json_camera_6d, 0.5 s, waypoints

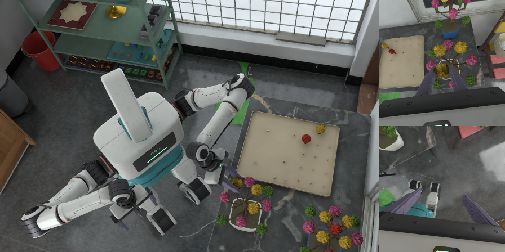R -185 334 1405, 14 50 85, -76 61 -23, 128. L 181 219 1417, 60 51 62, -25 85 -46, 40. Base. Camera 1671, -14 -50 -85
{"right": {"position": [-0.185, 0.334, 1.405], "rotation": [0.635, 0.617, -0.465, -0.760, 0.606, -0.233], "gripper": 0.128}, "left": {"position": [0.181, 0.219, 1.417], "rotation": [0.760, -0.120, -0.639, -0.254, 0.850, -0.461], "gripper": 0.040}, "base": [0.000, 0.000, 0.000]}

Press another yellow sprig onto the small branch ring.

{"right": {"position": [-0.185, 0.334, 1.405], "rotation": [0.635, 0.617, -0.465, -0.760, 0.606, -0.233], "gripper": 0.128}, "left": {"position": [0.184, 0.225, 1.428], "rotation": [0.763, -0.114, -0.636, -0.253, 0.853, -0.457], "gripper": 0.030}, "base": [0.000, 0.000, 0.000]}
